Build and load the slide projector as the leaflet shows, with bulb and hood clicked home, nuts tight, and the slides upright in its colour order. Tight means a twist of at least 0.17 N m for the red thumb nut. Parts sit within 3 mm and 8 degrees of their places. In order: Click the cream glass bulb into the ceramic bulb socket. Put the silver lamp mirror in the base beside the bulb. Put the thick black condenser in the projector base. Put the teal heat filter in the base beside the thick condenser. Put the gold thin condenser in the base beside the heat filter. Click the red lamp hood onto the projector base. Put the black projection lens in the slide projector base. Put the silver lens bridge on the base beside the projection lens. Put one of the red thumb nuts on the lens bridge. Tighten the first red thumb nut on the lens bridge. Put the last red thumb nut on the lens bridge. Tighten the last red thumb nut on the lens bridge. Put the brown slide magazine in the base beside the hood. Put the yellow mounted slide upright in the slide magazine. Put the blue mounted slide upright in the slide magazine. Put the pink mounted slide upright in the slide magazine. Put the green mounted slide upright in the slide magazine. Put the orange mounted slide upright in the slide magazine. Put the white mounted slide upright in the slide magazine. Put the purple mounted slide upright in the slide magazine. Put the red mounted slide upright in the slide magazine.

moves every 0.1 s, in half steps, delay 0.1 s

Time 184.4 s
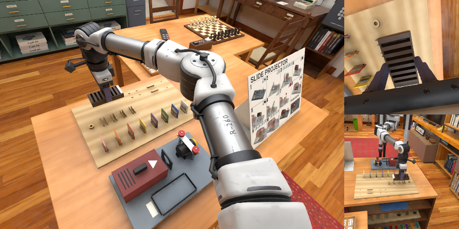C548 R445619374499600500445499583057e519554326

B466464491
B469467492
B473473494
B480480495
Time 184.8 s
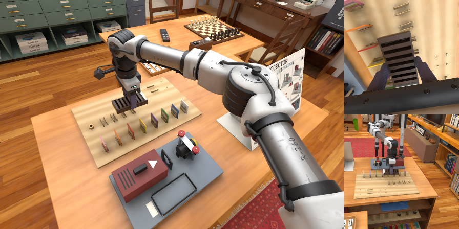C548 R469618368499600500447499585057e542554317

B488488497
hold
hold
R498502499
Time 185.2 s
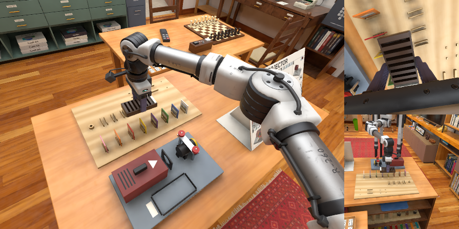C548 R476619365499600500447499585057e551554313

hold
hold
hold
hold
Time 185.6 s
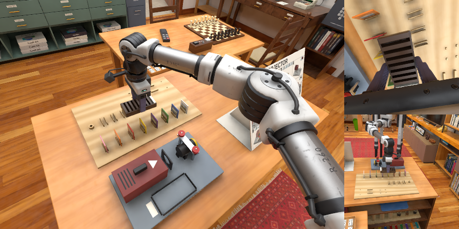C548 R476619365499600500447499585057e551554314

R501494498500494500500
R502488496500488500500
R504482493500482500500
R506480488500478500500
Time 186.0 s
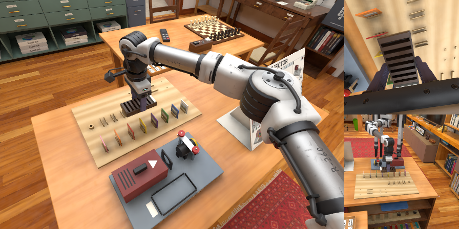C548 R476617365499600500442499582057e552554314

R511478479500472500500
R515478472498466499500
R517482468498462499500
R517486466498462499500
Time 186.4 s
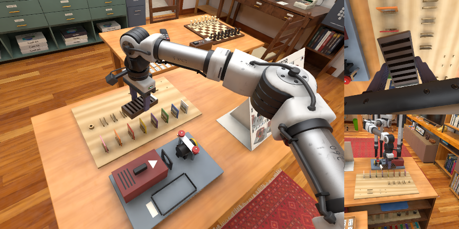C548 R479613360499600500425499566057e557551314

R518490464499462502500
R519492463499462502500
R519492463498462499500
R517492464498462499500
